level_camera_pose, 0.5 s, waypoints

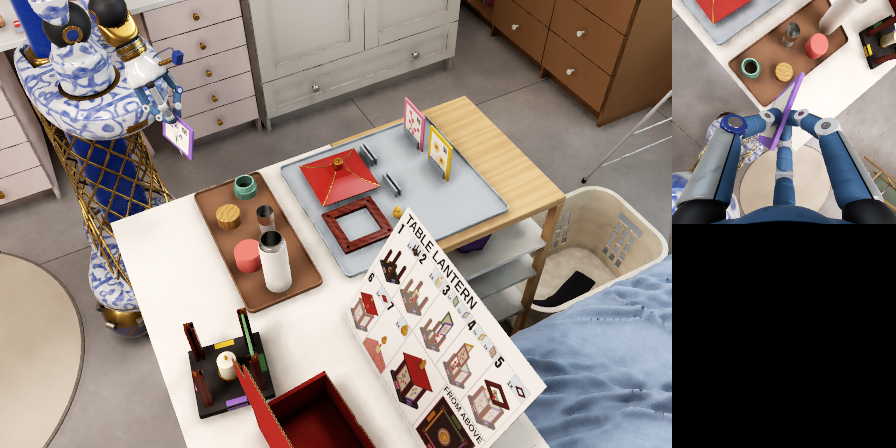R -401 920 1124, 35 90 -27, -63 2 -77, 1, tips 0 -11 146, 5 4 146, -6 4 145. Base. Camera 1195, -3 75 66, 100 4 0
R400730531535590473437502423001t500500500i500500500m500500500 B500500500

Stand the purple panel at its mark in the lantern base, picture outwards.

R400730531535590473437502423005t500516491i483488487m517489488 B536360592
